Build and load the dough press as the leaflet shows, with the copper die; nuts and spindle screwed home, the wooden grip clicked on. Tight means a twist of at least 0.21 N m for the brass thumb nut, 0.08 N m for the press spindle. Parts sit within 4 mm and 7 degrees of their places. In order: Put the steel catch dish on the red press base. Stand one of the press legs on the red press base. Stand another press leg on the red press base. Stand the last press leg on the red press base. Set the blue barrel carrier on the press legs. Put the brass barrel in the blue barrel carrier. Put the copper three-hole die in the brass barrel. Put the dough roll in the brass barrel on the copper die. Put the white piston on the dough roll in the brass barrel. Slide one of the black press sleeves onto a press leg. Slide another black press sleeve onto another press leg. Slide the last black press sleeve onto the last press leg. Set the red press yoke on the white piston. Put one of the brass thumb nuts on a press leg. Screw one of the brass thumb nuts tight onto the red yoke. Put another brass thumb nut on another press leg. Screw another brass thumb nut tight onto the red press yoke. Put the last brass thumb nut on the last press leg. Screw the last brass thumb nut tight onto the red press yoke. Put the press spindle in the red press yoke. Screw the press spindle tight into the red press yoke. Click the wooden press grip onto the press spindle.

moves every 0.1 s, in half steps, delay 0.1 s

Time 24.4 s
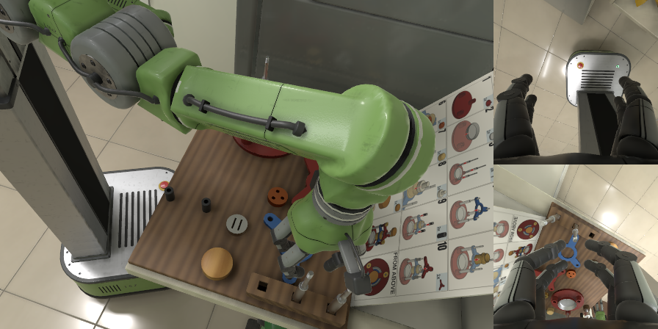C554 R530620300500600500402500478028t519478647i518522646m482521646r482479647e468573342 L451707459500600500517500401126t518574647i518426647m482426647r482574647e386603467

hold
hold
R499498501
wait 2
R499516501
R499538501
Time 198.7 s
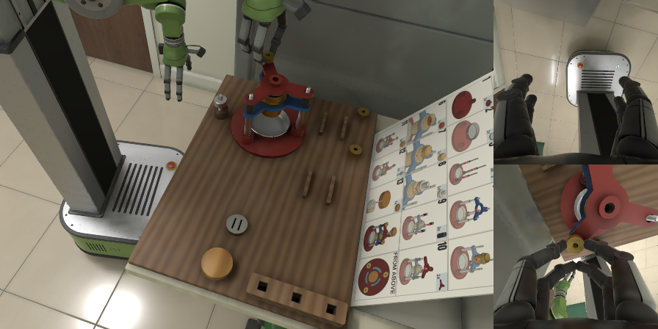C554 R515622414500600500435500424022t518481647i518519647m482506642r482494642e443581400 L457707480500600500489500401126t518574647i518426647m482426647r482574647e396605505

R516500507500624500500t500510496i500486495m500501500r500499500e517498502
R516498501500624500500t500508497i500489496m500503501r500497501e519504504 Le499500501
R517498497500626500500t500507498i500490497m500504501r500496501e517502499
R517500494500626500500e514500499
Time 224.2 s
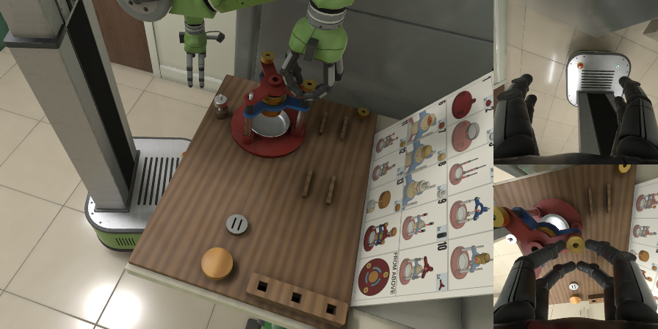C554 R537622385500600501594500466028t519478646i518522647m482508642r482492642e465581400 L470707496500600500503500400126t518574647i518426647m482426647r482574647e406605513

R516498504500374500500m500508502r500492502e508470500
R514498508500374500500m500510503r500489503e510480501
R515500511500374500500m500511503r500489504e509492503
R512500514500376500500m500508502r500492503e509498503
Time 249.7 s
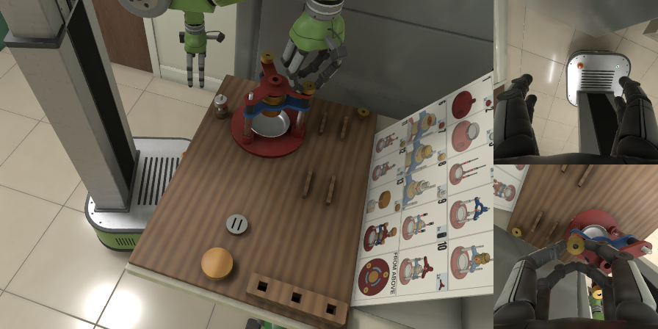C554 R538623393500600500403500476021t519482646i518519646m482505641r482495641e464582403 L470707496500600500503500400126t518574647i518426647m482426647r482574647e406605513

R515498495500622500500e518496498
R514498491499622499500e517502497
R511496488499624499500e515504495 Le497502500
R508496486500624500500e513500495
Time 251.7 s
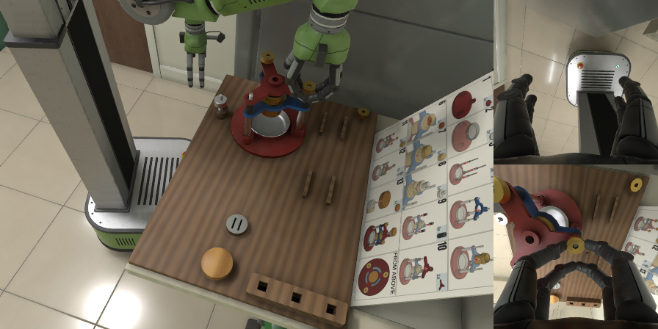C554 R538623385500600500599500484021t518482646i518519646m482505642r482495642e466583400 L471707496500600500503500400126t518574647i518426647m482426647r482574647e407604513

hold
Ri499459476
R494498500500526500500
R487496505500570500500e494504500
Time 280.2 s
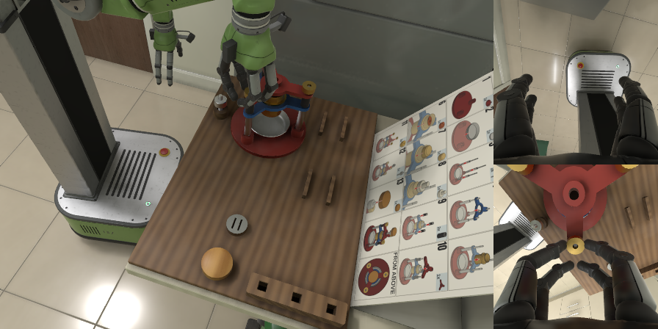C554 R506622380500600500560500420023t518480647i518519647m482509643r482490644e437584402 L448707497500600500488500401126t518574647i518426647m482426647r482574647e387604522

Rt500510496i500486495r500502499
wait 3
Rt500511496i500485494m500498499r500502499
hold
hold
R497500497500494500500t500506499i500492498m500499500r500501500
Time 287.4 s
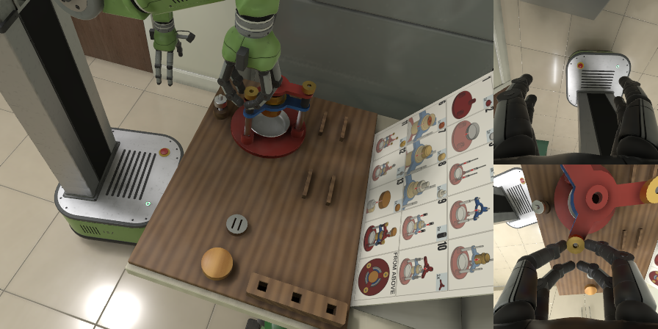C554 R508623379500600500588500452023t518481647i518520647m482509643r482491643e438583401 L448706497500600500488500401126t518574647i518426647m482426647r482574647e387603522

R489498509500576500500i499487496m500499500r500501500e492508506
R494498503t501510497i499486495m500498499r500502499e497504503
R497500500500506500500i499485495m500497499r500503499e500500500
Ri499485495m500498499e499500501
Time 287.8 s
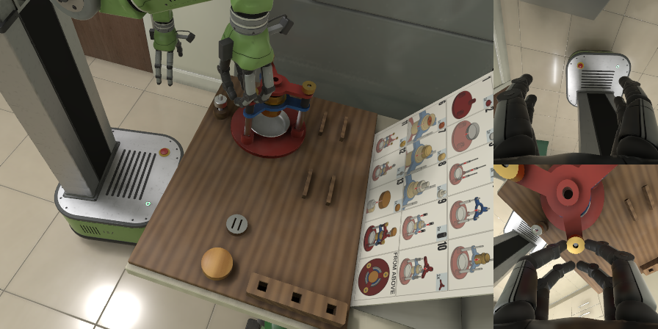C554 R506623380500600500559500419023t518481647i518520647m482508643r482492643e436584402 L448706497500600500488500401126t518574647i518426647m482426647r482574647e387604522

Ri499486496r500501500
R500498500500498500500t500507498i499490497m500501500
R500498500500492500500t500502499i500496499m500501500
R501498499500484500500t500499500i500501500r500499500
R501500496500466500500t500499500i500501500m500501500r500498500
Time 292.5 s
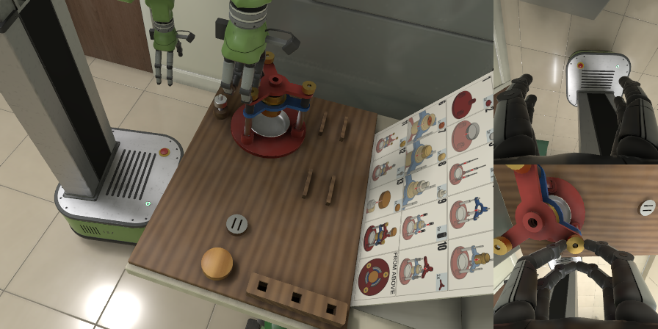C554 R506623384500600500461500408022t519481647i518519646m482506641r482495641e433576404 L448707497500600500488500401126t518574647i518426647m482426647r482574647e387603522

R513498512500626500500t500514495i500482493m500496499r500504499
R514498508500624500500t500513495i500484494m500498499r500502499
R516498504500624500500t500511496i500485495m500499500r500501500
R517500499499626499500i500487495m500501500r500499500e518510498
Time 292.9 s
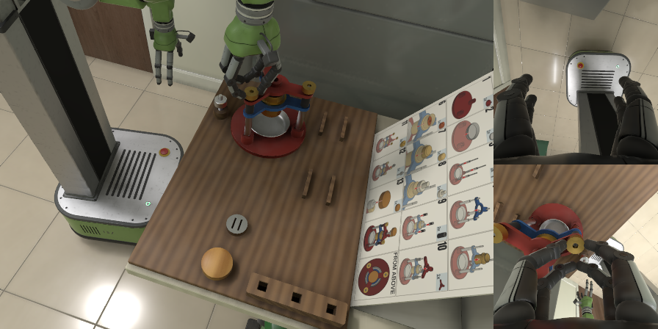C554 R509623387500600500404500472022t519481647i518519646m482507642r482494642e437581404 L448707497500600500488500401126t518574647i518426647m482426647r482574647e387603522

R515500495499626499500t500510497i500488496e518502498
R514498491500626500500t500509497m500501500r500499500e518502495 Le499500501
R511498488500624500500e517500494
R509500484500626500500e514498494
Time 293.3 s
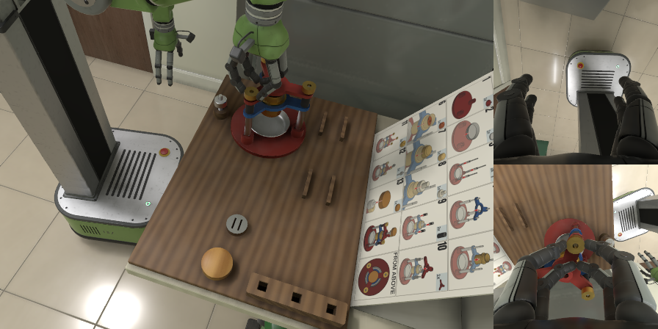C554 R513623386500600500425500566023t518481647i518519647m482508643r482493642e441582403 L448707497500600500488500401126t518574647i518426647m482426647r482574647e387603522

R505500483500626500500e512504492 Le500500500
R501498482500624500500e507504493
R498498482500624500500t500510497i500486495m500499500r500501500e503500494
R492498482500626500500e497500494
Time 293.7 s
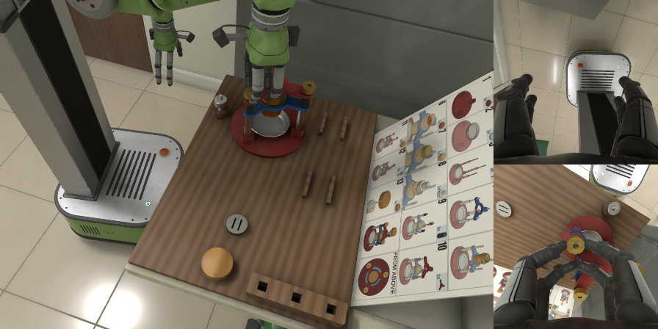C554 R514623383500600500494500600023t518481647i518520647m482508643r482493643e443582402 L448707497500600500488500401126t518574647i518426647m482426647r482574647e387603522

R488498483500626500500e496500496
R485500486500624500500e491502497
R483500489500624500500t501509497i499488496m500501500r500499500e489502498
R480498492500624500500t501508498i499489497m500502501r500498501e487502499
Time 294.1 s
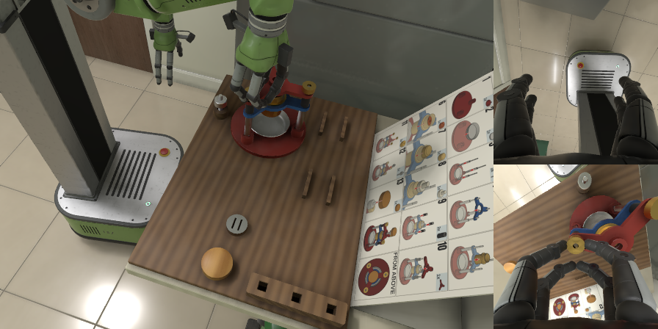C554 R513623379500600500574500567023t518481647i518520647m482508643r482493643e442582400 L448706497500600500488500401126t518574647i518426647m482426647r482574647e387603522

R480500495500626500500t501507498i499490497m500503501r500497501e486504501
R480500501500626500500i499490497e485502502
R479500505500626500500t500506498i499491497m500502501r500497501e482498505 Le499504499
R481500509500626500500i499491497m500502501e485502508
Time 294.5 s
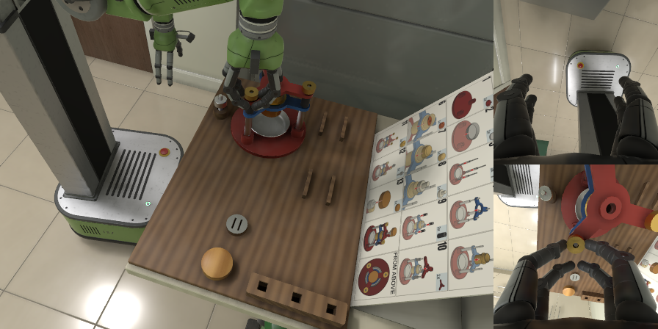C554 R509623378500600500599500484023t519481647i518520647m482510644r482491643e439583401 L448707497500600500488500401126t518574647i518426647m482426647r482574647e387603522

R483500512500616500500i499491498e490514505 Le496504502
R490498507499574501500i499491497
R497498503500530500500i499491497
R499500501500506500500i499491497
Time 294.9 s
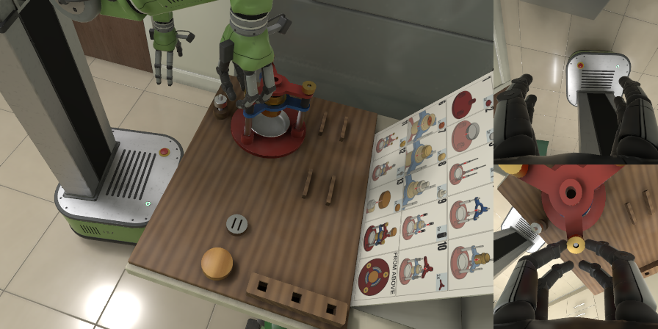C554 R506623380500600500559500419023t518481647i518520647m482512645r482489644e437585402 L447707497500600500488500401126t518574647i518426647m482426647r482574647e387604522

Ri499490497
R499500499500498500500t500505498i499492498m500499500r500501500
R499498499500492500500t500502499i500497499m500499500r500501500
R500498497500484500500t500499500i500501500m500501500r500499500
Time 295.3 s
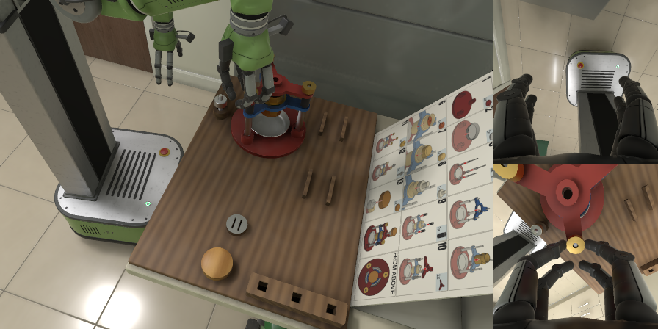C554 R506623380500600500559500419023t518480647i518520647m482512645r482489644e437585402 L448707497500600500488500401126t518574647i518426647m482426647r482574647e387604522

R503500497500466500500t500499500i500502500m500502500r500498500
R504498496500446500500t500498500i500502500m500503500r500497500
R508498494500416500500t500498500i500503500m500504500r500496500
R512498492500392500500t500496500i500505500m500507501r500493501
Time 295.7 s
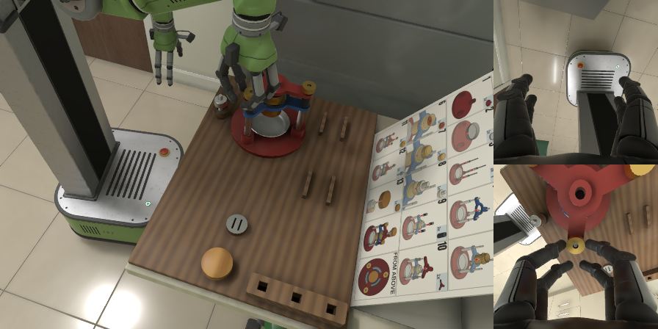C554 R507623379500600500580500441028t518478647i518522647m482513645r482487644e437583401 L448707497500600500488500401126t518574647i518426647m482426647r482574647e387604522

R515498495500380500500i500502500m500508502r500492502
R517500499500378500500t500499500m500507502r500492502
R516498504500378497500t500500499m500505501
R514498508500378497500i500499500r500496501e506474503 Le500498500
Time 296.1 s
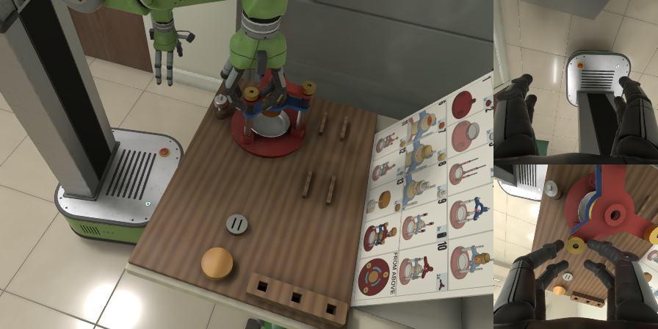C554 R511623378499600500598501521034t518475647i518525647m482521646r482479646e440579401 L448707497500600500488500401126t518574647i518426647m482426647r482574647e387604522

R512498511500378500500m500502500
R509498514500378500500
R506498517500378500500
R502500518500376500500
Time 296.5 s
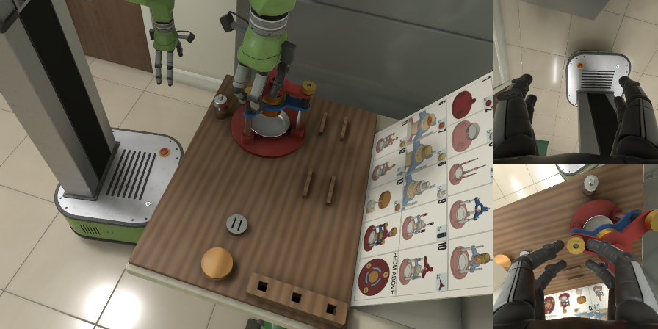C554 R514623380500600500546500589033t518476646i518524647m482524647r482476647e441574401 L448707497500600500488500401126t518574647i518426647m482426647r482574647e387603522

R499498518500378500500
R496498519501378499500
R492498517501378499500
R486498517500378500500e488502508 Le500498500
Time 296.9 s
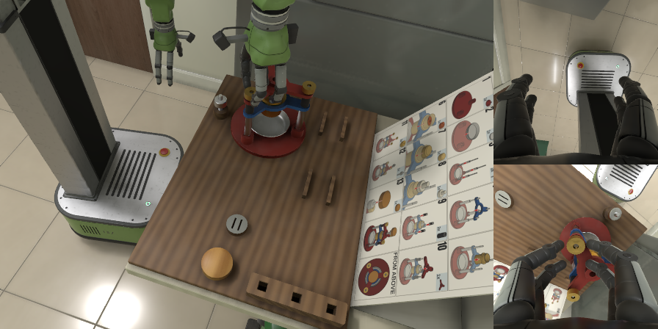C554 R514623384500600500461500592033t518476646i518524647m482524647r482476647e440570403 L448707497500600500488500401126t518574647i518426647m482426647r482574647e387603522

R485498513500378500500e486512506
R482500511500378500500e485514505
R480498506500378500500e483514503 Le499500501
R479498502500376500500e485512502
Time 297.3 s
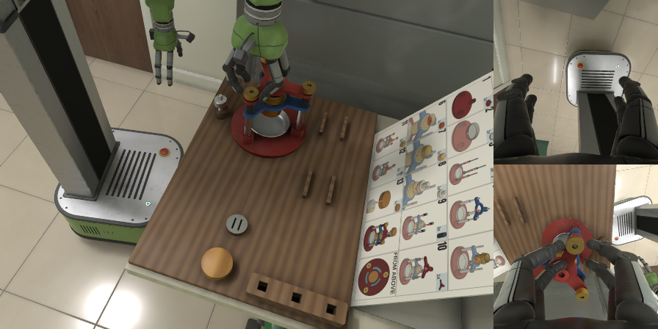C554 R511623387500600500404500529033t518476646i518524647m482524647r482476647e437572404 L448707497500600500488500401126t518574647i518426647m482426647r482574647e387604522

R480500498500378500500e486508501
R481500494500378500500e487506499
R483500489500378500500e489504498
R484498488500384500500e491508497 Le500498500
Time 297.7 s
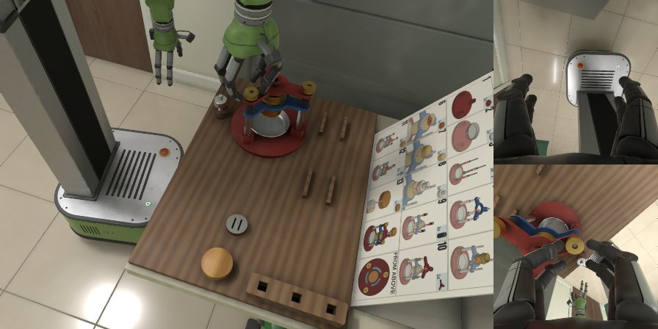C554 R507623386500600500417500444033t518476646i518524647m482524647r482476647e434574405 L448707497500600500488500401126t518574647i518426647m482426647r482574647e387604522

R490498493500426500500e496506499
R496498499500470500500e501502499
hold
hold
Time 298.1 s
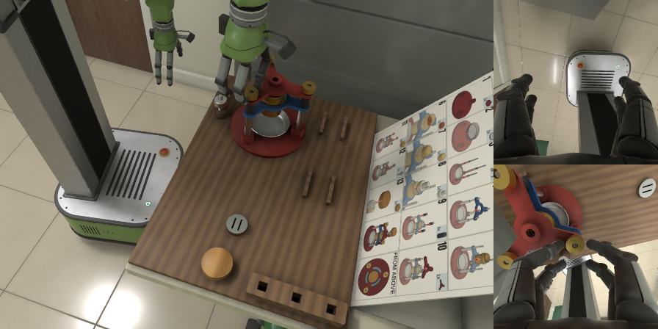C554 R506623385500600500449500414033t518476646i518524647m482524647r482476647e433575404 L448707497500600500488500401126t518574647i518426647m482426647r482574647e387603522

Rt500502500i500497500m500497500r500503500
R497498500500502500500t500508500i500491500m500492500r500509500
Rt500512500i500489500m500489500r500511500
R497500500500502500500t500507498i500489497m500489497r500511497
R500500500500504500500t500516492i500475488m500478489r500522489
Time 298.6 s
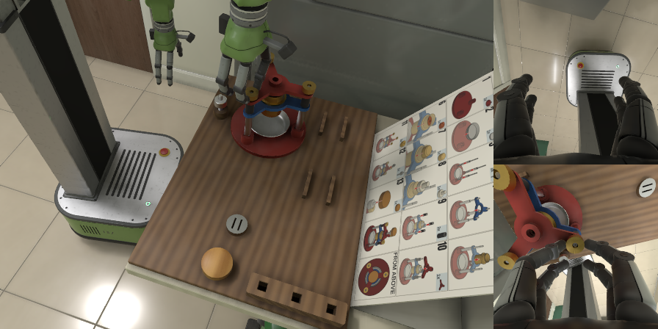C554 R506623385500600500448500415024t518480647i518520648m482518647r482483647e433575404 L448707497500600500488500401126t518574647i518426647m482426647r482574647e387603522

R500500500500512500500t500526486i500462477m500468480r500532480
R502500504500534500500t500527486i500461476r500528482
R504498507500560500500t500530485i500460476m500475484r500525484
R509498508500590500500m500475485
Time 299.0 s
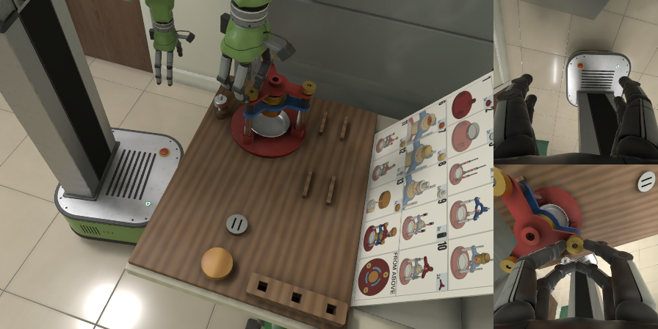C554 R506623385500600500439500421021t518481646i518518646m482505641r482495641e433575404 L448707497500600500488500401126t518574647i518426647m482426647r482574647e387603522

R513498509500612500500
R516498507499622499500
R517498502499624499500
R517498497500624500500
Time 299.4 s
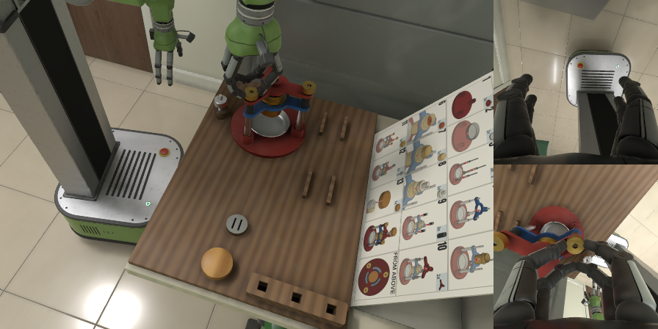C554 R509623387500600500402500482021t518481646i518518646m482505641r482495641e436579404 L448707497500600500488500401126t518574647i518426647m482426647r482574647e387603522

R515498492500622500500
R514498488500624500500
R512498487500624500500e515504492
R507498484500624500500e511498494
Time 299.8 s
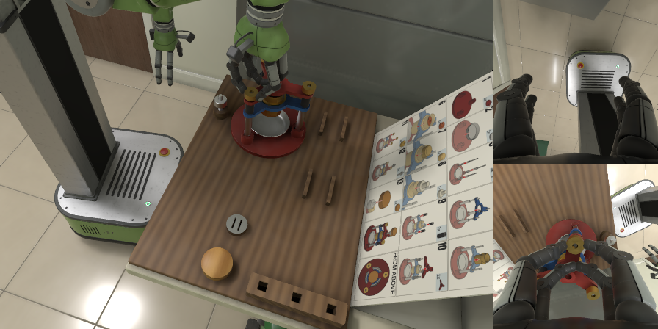C554 R513623386500600500424500565021t518481646i518518646m482505641r482495641e441583403 L448707497500600500488500401126t518574647i518426647m482426647r482574647e387603522

R504498481499624499500e507496493
R501498482499624499500e504498496
R495498482500624500500e503500494
R492498482500622500500e500500494
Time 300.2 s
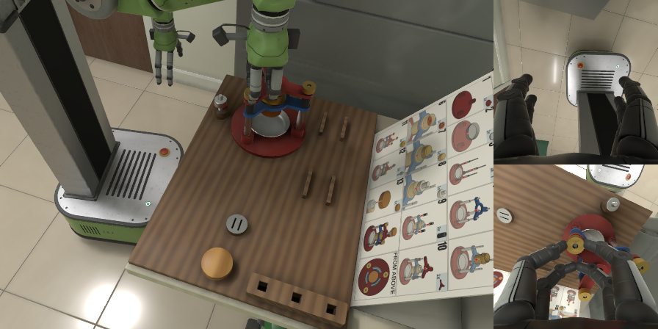C554 R514623382500600500503500600021t518481646i518518646m482505641r482495641e443582402 L448707497500600500488500401126t518574647i518426647m482426647r482574647e387603522

R488498483500622500500e497500494
R484498488500624500500e491500497
R483498489500622500500e489500498
R483498492500608500500e490500499
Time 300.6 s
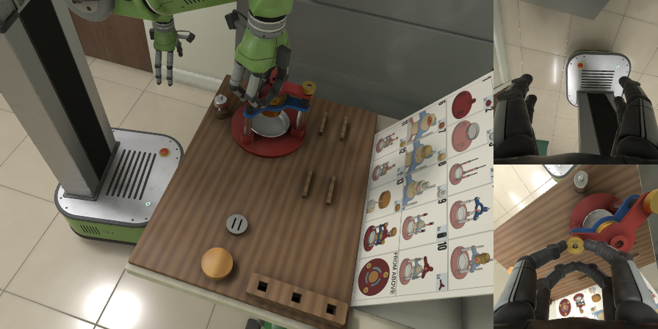C554 R513623379500600500579500562021t518482646i518518646m482505641r482495641e442583400 L448707497500600500488500401126t518574647i518426647m482426647r482574647e387603522

R484498496500592500500e490500499
R487498499500572500500e492500500 Le499504499
R489498500500552500500e493498502
R492498500500530500500
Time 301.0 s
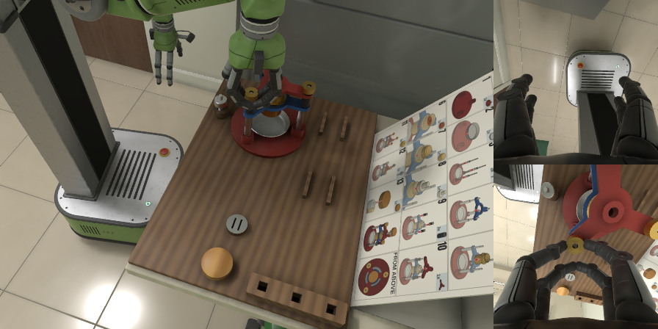C554 R510623378500600500600500499021t518481646i518518646m482505641r482495641e440583401 L448707497500600500488500401126t518574647i518426647m482426647r482574647e387603522

hold
R497498500
hold
R497498500500508500500
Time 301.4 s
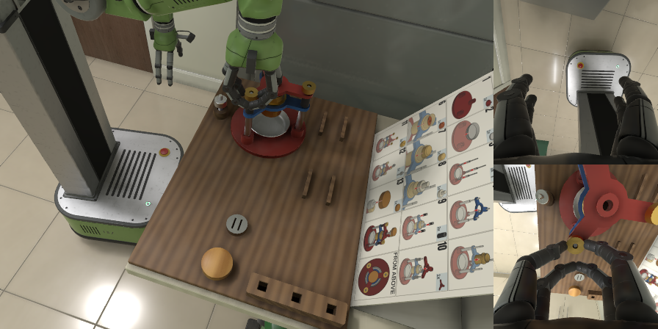C554 R509623378500600500599500486021t517482646i518518646m482505641r482495641e439583401 L448707497500600500488500401126t518574647i518426647m482426647r482574647e387603522

R490498502500548500500e497500500
R485498505500582500500e489496503 Le501500499
R487498505500568500500i499460476e490496502
Ri499459476e499498499
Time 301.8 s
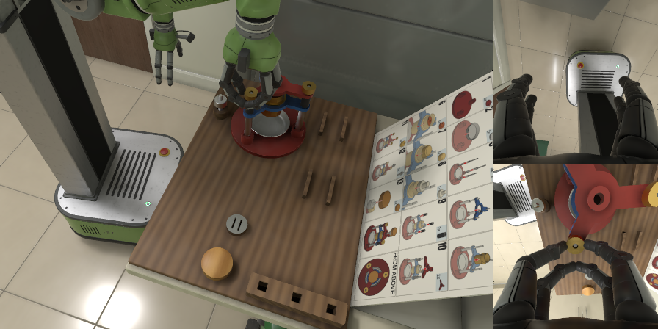C554 R508623378500600500591500458021t517482646i518518646m482505641r482495641e438583401 L448707497500600500488500401126t518574647i518426647m482426647r482574647e387603522

Ri498459476
Ri498459476
R497498500500504500500i498459476
R496498502500518500500i498459476
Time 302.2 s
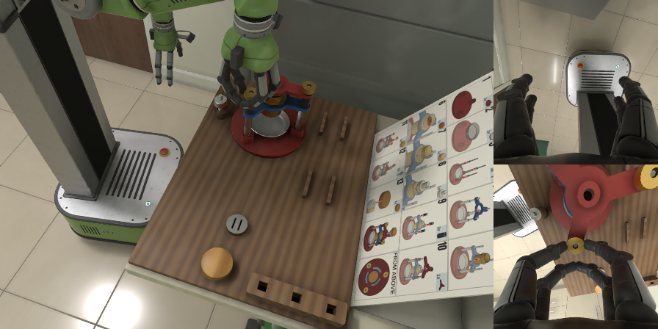C554 R508623379500600500585500448021t517482646i518518646m482505641r482495641e437583401 L448707497500600500488500401126t518574647i518426647m482426647r482574647e387603522

R493498502500530500500i498459476
R494498503500524500500i498459476
R496498502500512500500i498459476
Rt502528486i497459476
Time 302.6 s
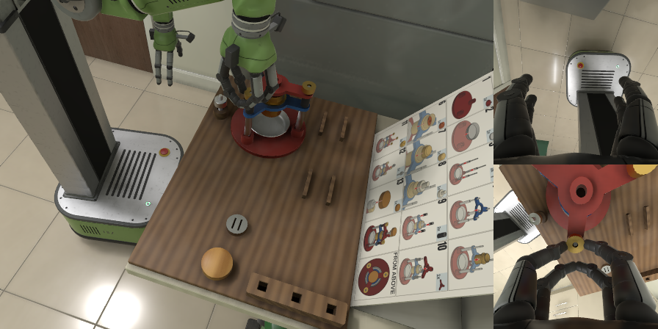C554 R507623379500600500577500437020t517482646i518518646m482505641r482495641e437583401 L448706497500600500488500401126t518574647i518426647m482426647r482574647e387603522

Ri497460476
R499498504500504500500i497460476
R497496506500516500500i497460476
R497496506500528500500i497460476
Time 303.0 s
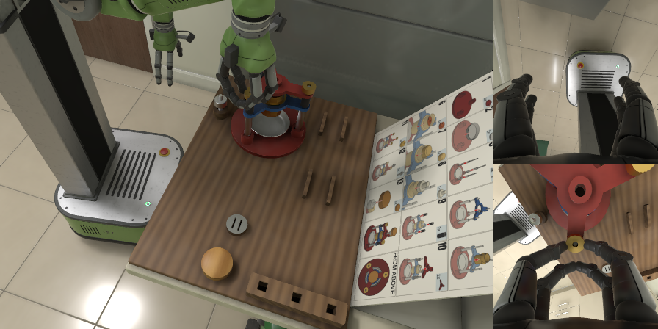C554 R506623379500600500574500433020t517482646i518518646m482505641r482495641e437584402 L448707497500600500488500401126t518574647i518426647m482426647r482574647e387603522

R499498507501524499500i497460476
Ri497460476
Ri496460476
Rt502528486i496460477
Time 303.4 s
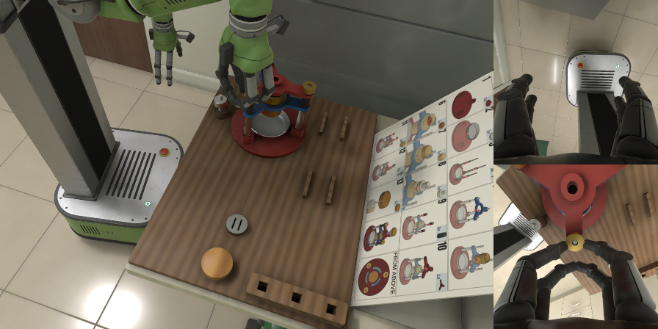C554 R506623379500600500567500426019t517482646i518518646m482505641r482495641e437585402 L447706497500600500488500401126t518574647i518426647m482426647r482574647e387603522

R502500504500500500500i496460477
Ri496460477
Ri496460477
Ri496461477
Rt501524488i497465481m500478487r500522487
R503498506t500510496i498484494m500490495r500510495
R503498508t500499500i500500501m500501500r500499500
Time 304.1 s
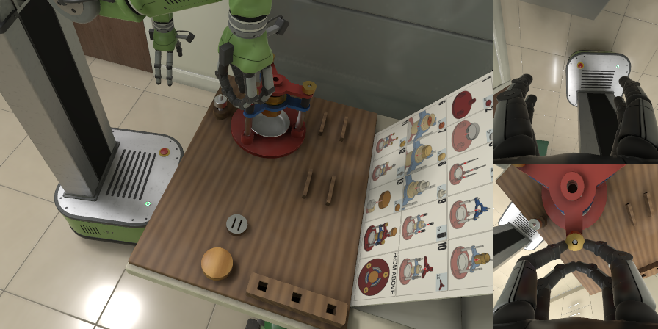C554 R506623379500600500567500426019t518482646i518517646m482505641r482495641e436585402 L447706497500600500488500401126t518574647i518426647m482426647r482574647e387603522

R505498510t500499500i500501500m500502500r500498500
R503498508t501499500i500501500m500503500r500497500
R502496504t500499500i500501499m500503500
R499492501t500496499i500503499m500505500r500495500
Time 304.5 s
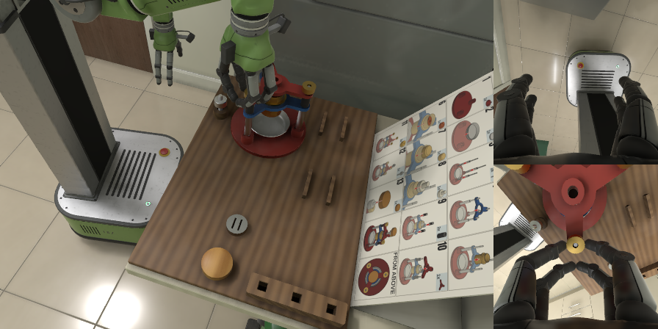C554 R506623380500600500567500426026t518479646i518521647m482508642r482492642e437584402 L448707497500600500488500401126t518574647i518426647m482426647r482574647e387603522

R499476501t500489500i500509499m500516503r500484503
R496458502500498500500t501490500m500517504r500482504
R495436506500488500500t501495501i500506500m500515504r500485504e499440501 Le500502500
R493418510500474500500t501500500e496422504 Le500504500
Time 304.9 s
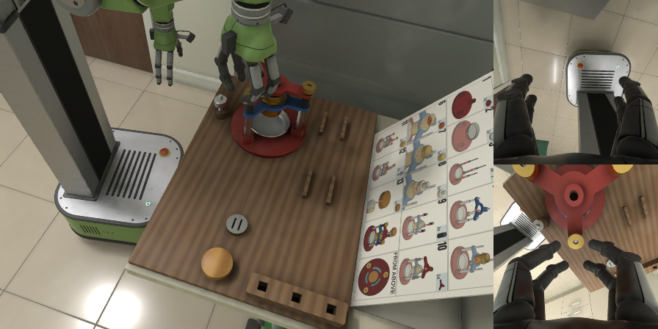C554 R506617380500600500568500427043t518470646i518528646m482522645r482478645e437581402 L448707497500600500488500401126t518574647i518426647m482426647r482574647e387603522

R489424520500452500500t500502500m500504501r500496501e490428507 Le500504500
R486446530500432500500t500501500e488452510 Le499502501
R483478536500416500500m500502500e485480513
R484500537501408501500r500499500e484502515
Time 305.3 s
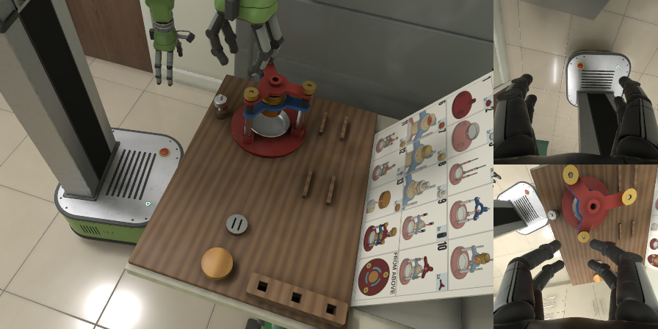C554 R505604384501600500591499458042t519471646i518529646m482528646r482472646e435568403 L448707497500600500488500401126t518574647i518426647m482426647r482574647e387604522

R484524537501408501500e482522513 Le500500500
R484538537500410500500e479526513
R483552536499412501500e475530515 Le500498500
R483558536500416500500
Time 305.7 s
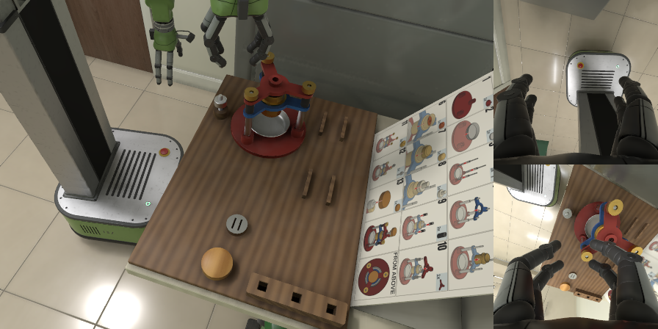C554 R502609392500600500598500522042t519471646i518529646m482529646r482472646e431571406 L448707497500600500488500401126t518574647i518426647m482426647r482574647e387604522

R484570535500420500500
R486580530500426500500
R487588526500436500500
R489592520500446500500
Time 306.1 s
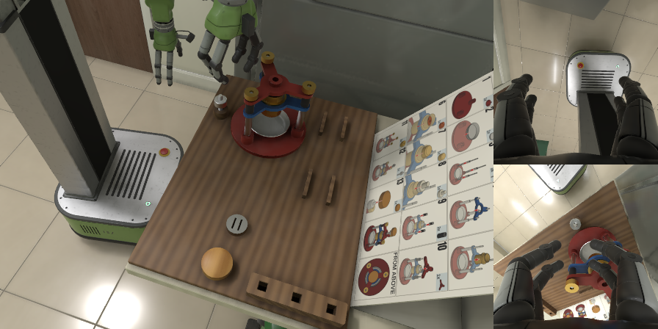C554 R499627400500600500567501574042t519471646i518529646m482529646r482471646e424581409 L448707497500600500488500401126t518574647i518426647m482426647r482574647e387604522

R492580514501464499500
R496560507501482499500
R497534503
hold
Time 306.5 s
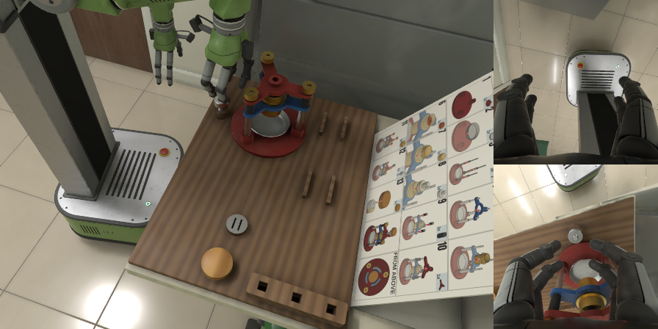C554 R498640402500600500553500585042t519471646i518529646m482529646r482471646e422587410 L448707497500600500488500401126t518574647i518426647m482426647r482574647e387604522

hold
hold
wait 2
R501498499
hold
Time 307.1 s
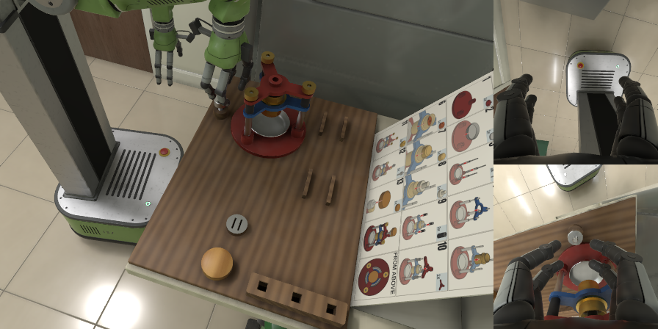C554 R498640402500600500553500585042t519471646i518529646m482529646r482471646e422587410 L448707497500600500488500401126t518574647i518426647m482426647r482574647e387604522

hold
hold
R497524500
R497546500
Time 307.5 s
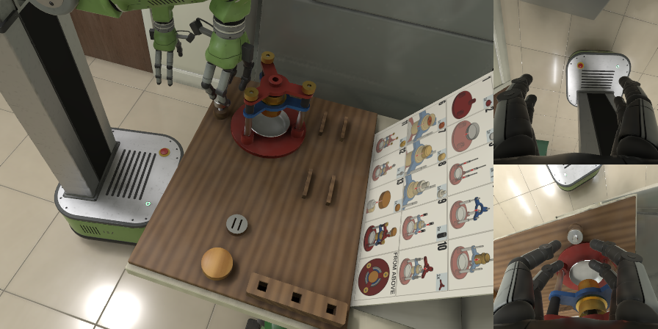C554 R498641401500600500553500585042t519471646i518529646m482529646r482471646e422587410 L448707497500600500488500401126t518574647i518426647m482426647r482574647e387604522

R497550500
R500538500
R499522501
hold
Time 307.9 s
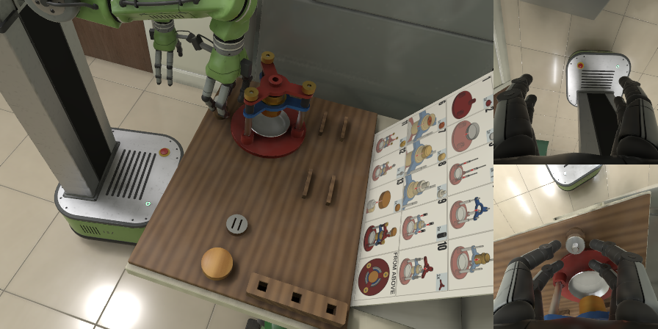C554 R498650401500600500553500585042t519471646i518529646m482529646r482471646e422591410 L448707497500600500488500401126t518574647i518426647m482426647r482574647e387604522

hold
R499498499
Rt500502500i500498500m500498500r500502500
Rt500508500i500492500m500492500r500508500
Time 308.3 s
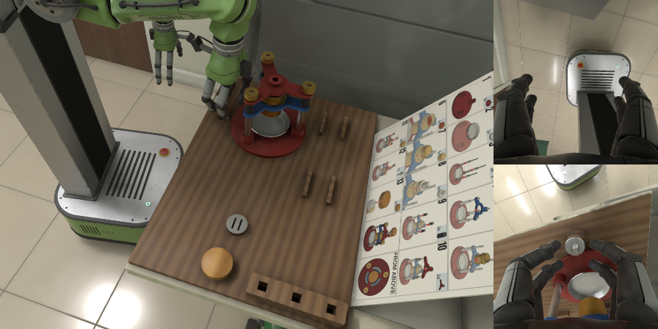C554 R498650402500600500553500585042t519471646i518529646m482529646r482471646e421591410 L448707497500600500488500401126t518574647i518426647m482426647r482574647e387604522

Rt500511500i500489500m500489500r500511500
Rt500502500i500497500m500497500r500503500
Rt500511497i500483495m500483495r500517495
Rt500521491i500470486m500471486r500529486
